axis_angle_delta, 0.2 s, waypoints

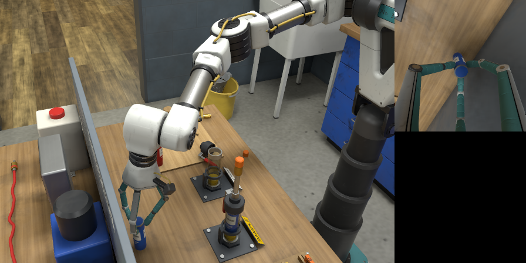R 734 18 81, 12 0 -99, 99 -1 12, 27, tips 0 -18 199, 18 10 199, -17 11 199. Base. Camera 842 607 804, -32 -73 -60, -92 38 2

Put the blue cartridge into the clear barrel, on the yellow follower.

position: -3.3 -1.6 4.1; rotation: 0.14 0.07 -0.99 0.4; gripper: 1.3; thumb: 0.0 0.9 -0.3; index: -1.3 -0.7 -0.4; middle: 1.3 -1.0 -0.5
base: 0.0 0.0 0.0
